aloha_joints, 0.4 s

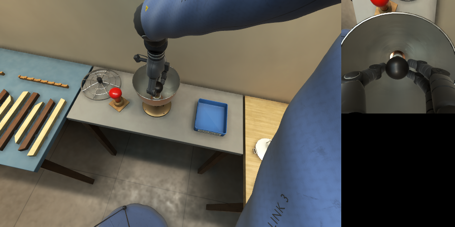R joints 138 6 -142 105 -36 35 -169, 744 -4 157, 0 0 -100, 99 -11 0, 48, tips 0 -40 176, 15 31 178, -15 31 178. Torso joints 538. Base. Camera 289 -118 779, 47 4 -88, 19 -98 6
[2.405, 0.101, -2.481, 1.834, -0.630, 0.619, -2.957, 0.32, 0.000, -0.040, 0.176, 0.015, 0.031, 0.178, -0.015, 0.031, 0.178, 0.538, 0.000, 0.000, 0.000]

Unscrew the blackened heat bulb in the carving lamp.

[2.441, 0.055, -2.555, 1.844, -0.517, 0.635, -3.007, 0.22, 0.000, -0.022, 0.172, 0.015, 0.016, 0.174, -0.015, 0.016, 0.174, 0.538, 0.000, 0.000, 0.000]
